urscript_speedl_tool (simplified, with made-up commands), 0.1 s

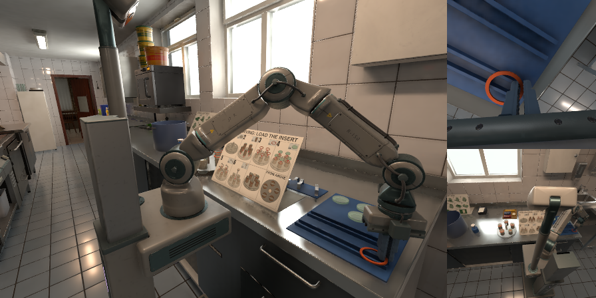R 398 400 443, 0 100 1, 96 0 -28, 6. Base. Camera 429, -1 25 97, 100 3 0

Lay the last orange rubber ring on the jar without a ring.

speedl(in_tool([0.000, 0.000, 0.000, 0.00, 0.00, 0.00]), a=5)
rq_move(240)
set_base([0.000, 0.000, 0.00])
